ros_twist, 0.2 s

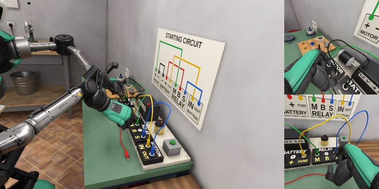R 596 -106 91, 18 43 -88, 92 -39 0, 10, tips 18 30 107, 18 65 108, 6 44 74, -10 41 66, -21 39 60. L 627 143 90, 62 -14 -77, -23 -97 0, 9, tips 17 -30 107, 18 -64 108, 6 -43 74, -10 -40 66, -22 -39 59. Base. Camera 507 -683 482, 23 88 -41, 97 -21 9

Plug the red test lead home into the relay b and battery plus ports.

right_twist: {linear: {x: 0.000, y: -0.075, z: -0.020}, angular: {x: -0.52, y: 0.16, z: 0.43}}
right_gripper: {position: 0.010}
right_thumb: {thumb_x: 0.000, thumb_y: 0.000, thumb_z: 0.000}
right_index: {index_x: 0.000, index_y: 0.000, index_z: 0.000}
right_middle: {middle_x: 0.000, middle_y: 0.000, middle_z: 0.000}
right_ring: {ring_x: 0.000, ring_y: 0.000, ring_z: 0.000}
right_little: {little_x: 0.000, little_y: 0.000, little_z: 0.000}
left_twist: {linear: {x: -0.084, y: 0.020, z: 0.006}, angular: {x: 0.23, y: 0.63, z: -1.06}}
left_gripper: {position: 0.008}
left_thumb: {thumb_x: 0.000, thumb_y: 0.000, thumb_z: 0.000}
left_index: {index_x: 0.000, index_y: 0.000, index_z: 0.000}
left_middle: {middle_x: 0.000, middle_y: 0.000, middle_z: 0.000}
left_ring: {ring_x: 0.000, ring_y: 0.000, ring_z: 0.000}
left_little: {little_x: 0.000, little_y: 0.000, little_z: 0.000}
cmd_vel: {linear: {x: 0.000, y: 0.000}, angular: {z: 0.00}}
